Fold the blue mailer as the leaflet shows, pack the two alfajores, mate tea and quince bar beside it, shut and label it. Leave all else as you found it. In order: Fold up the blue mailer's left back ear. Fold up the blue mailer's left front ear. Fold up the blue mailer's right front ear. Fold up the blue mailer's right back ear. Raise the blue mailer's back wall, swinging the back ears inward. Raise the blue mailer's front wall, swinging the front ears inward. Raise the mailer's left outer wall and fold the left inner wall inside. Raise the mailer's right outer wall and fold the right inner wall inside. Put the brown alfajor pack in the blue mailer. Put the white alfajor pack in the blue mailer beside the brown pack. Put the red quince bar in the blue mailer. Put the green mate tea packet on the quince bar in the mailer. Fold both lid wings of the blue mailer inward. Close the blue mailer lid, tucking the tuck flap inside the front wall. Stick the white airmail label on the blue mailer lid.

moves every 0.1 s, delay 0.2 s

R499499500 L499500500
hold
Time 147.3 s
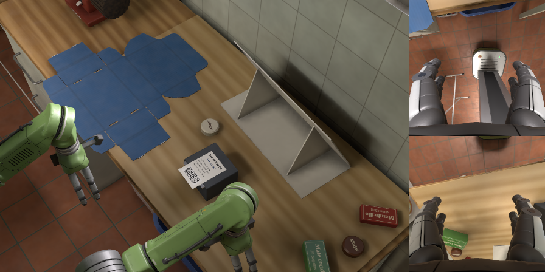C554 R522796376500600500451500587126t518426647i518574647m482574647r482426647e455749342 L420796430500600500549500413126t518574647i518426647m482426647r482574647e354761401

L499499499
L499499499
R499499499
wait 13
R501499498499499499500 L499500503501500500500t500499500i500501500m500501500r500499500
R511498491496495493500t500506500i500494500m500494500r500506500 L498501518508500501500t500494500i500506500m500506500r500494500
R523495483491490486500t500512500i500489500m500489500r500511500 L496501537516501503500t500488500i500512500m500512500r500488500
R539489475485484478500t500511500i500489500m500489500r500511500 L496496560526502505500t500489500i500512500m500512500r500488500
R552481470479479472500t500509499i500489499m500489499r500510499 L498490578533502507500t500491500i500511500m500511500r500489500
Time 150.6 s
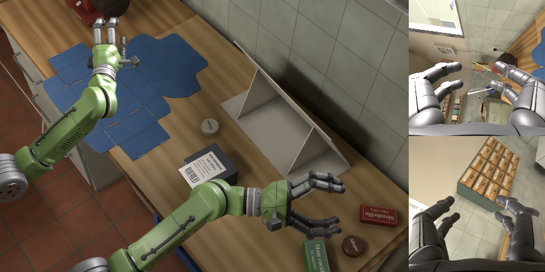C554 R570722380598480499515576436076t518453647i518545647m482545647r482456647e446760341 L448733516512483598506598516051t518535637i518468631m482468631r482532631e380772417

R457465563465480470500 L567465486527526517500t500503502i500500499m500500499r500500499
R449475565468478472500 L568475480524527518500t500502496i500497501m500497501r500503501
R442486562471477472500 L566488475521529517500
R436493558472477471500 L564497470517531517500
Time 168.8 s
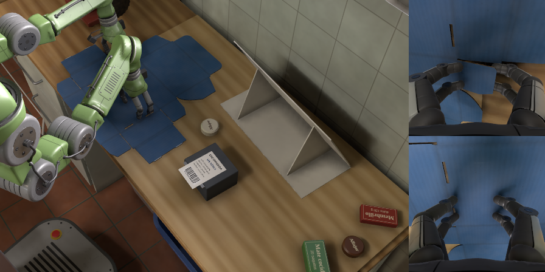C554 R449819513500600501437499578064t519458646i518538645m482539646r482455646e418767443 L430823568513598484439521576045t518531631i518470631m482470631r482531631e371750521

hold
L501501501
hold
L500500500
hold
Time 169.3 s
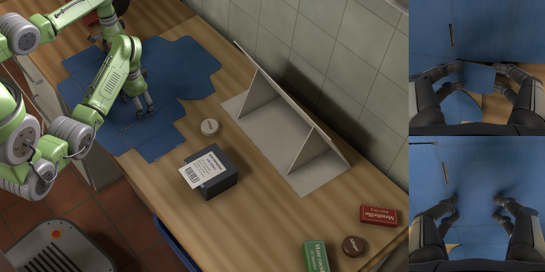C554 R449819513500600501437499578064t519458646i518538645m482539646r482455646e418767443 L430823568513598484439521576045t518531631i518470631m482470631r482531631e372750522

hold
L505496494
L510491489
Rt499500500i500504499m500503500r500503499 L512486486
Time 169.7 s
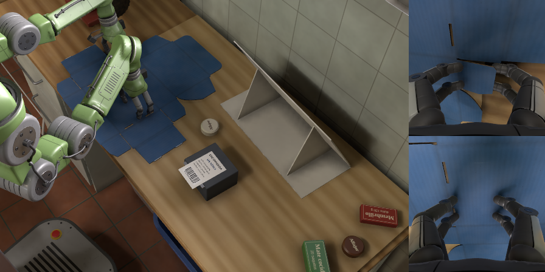C554 R449819513500600501437499578064t519458646i518538645m482539646r482455646e418767443 L430823568513598484439521576045t518531631i518470631m482470631r482531631e371750522

Rt499498501i500506501m500505501r500501500 L512482484
Rt499500500i500503499m500503500r500503499 L514481483
L515483480t500500499
L517489478
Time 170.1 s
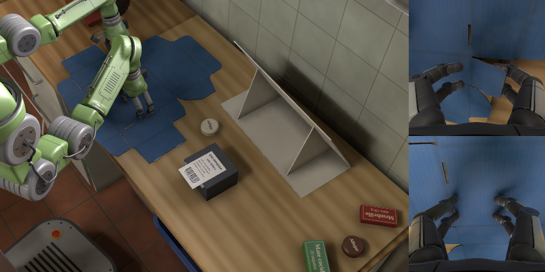C554 R449819513500600501438500578066t519458646i518539645m482539645r482455646e418767443 L435817563513598484439521576046t518531631i518470631m482470631r482532631e373749518

L519497477
L519505477
L518512478t500499500
L515519482t500498500
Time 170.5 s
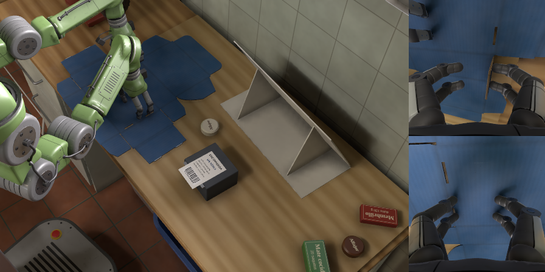C554 R449819513500600500438500578067t519458645i518540644m482539644r482455645e418767443 L442813554513598484439521576046t518532631i518470631m482470631r482532631e376747514

L511522486t500499500
L506515492r500499500
L502503498r500499500
L498486501
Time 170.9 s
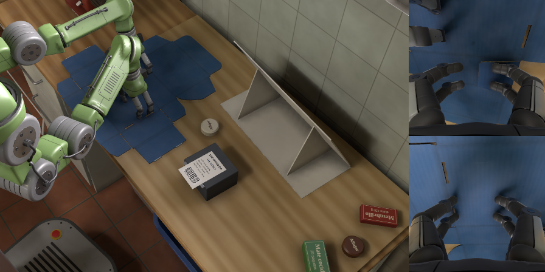C554 R449819513500600500438500578067t519458645i518540644m482539644r482455645e418767443 L448819546513598484439521576045t518531630i518470631m482470631r482532631e379749510

L494470503e494493500
Re500507499 L487462503e489492498
L480464502e485494497
Re500504499 L470475504e479498496
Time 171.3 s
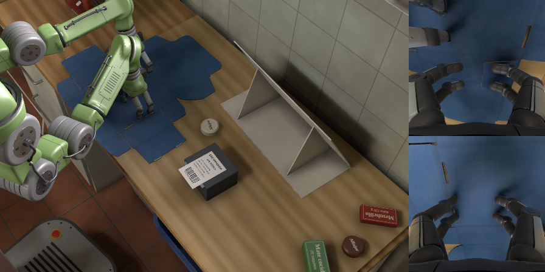C554 R449819513500600500438500578067t519458645i518540644m482539644r482455645e418767443 L448814546513598484439521576045t518531630i518470631m482470631r482531630e378748510

L461486507
L455497509
L453502508
L453507502
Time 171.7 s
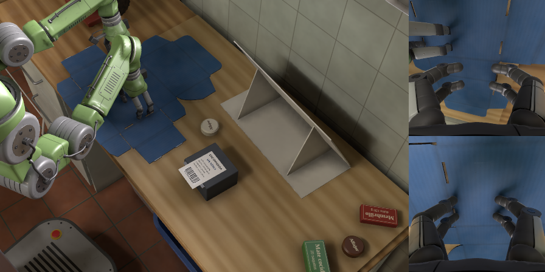C554 R449819513500600500438500578067t519458645i518540644m482540644r482455645e418768443 L436803548514598484439521576045t518531630i518470631m482470631r482531630e369748508

L453510496
L453512491
L457513490
L473509493
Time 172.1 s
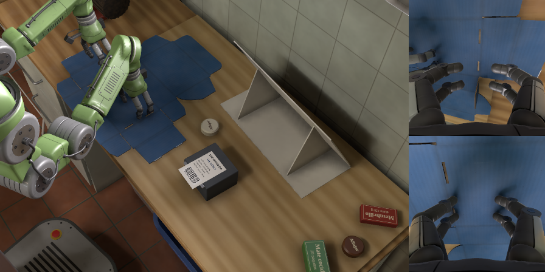C554 R449819513500600500438500578067t519458645i518540644m482539644r482455645e418768443 L414805548514598484439521576045t518531630i518470631m482470631r482531630e352754500

hold
L499500500
hold
L497502499
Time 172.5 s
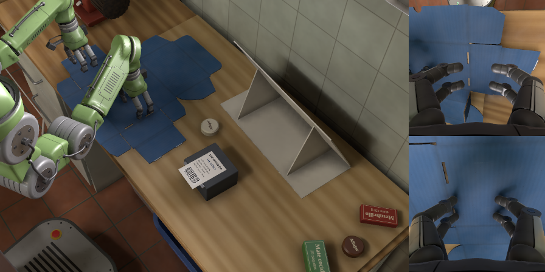C554 R449819513500600500438500578067t519458645i518540644m482539644r482455645e418768443 L404808546514598484439521576045t518531630i518470631m482470631r482531630e348756497

L482507493e488510490
Re500505499 L466513487e477518479
Re500503499 L458517484e473518473
L461518484
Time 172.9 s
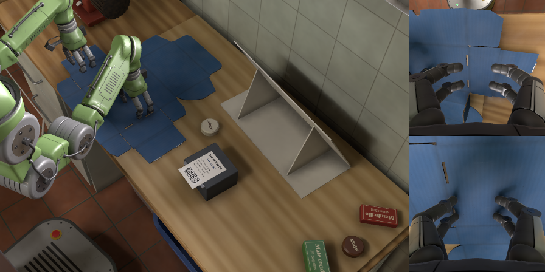C554 R449819513500600500438500578067t519458645i518540644m482539644r482455645e418768443 L401810545513598484439521576045t518531630i518470631m482470631r482531630e346757495

L476525489
L493529495
L503520496
L506507494
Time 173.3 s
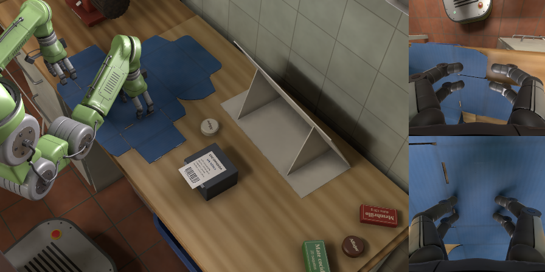C554 R449819513500600500438500578067t519458645i518540644m482540644r482455645e418768443 L386818539514598484439521576045t518531630i518470631m482470631r482531630e336764485

L506501492
L506499492
L505493494
L505488495
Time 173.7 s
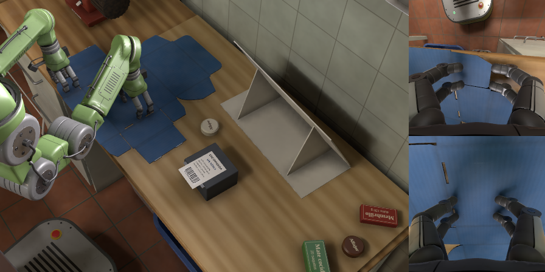C554 R449819513500600500437500578067t519458645i518540644m482540644r482455645e418768443 L388823536513598484439521576045t518531630i518470631m482470631r482531631e336767484

L505485495
L506485494r500496499
Re499502499 L507485493t500496499r500495499e501497499
Re499501498 L506486494t500495499e501500500
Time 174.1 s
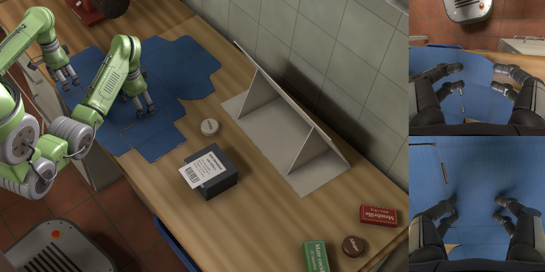C554 R449819513500600500437500578068t519457645i518540644m482539644r482454645e418768443 L389818535513598484438520576048t518534631i518470631m482470631r482534631e335764483

L500492502r500494499e501500503
Re499502498 L493499511t500495500e501501505
L490508514r500498500
L492516511t500501500r500501500
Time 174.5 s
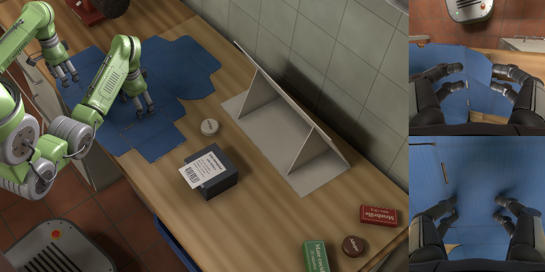C554 R449819513500600500437500578068t519457645i518540644m482539644r482454645e418768443 L389813534513598484438521576045t518531630i518470631m482470631r482531630e336764483

L495522506r500502500
L499523501t500503500
L506515493
L510505487
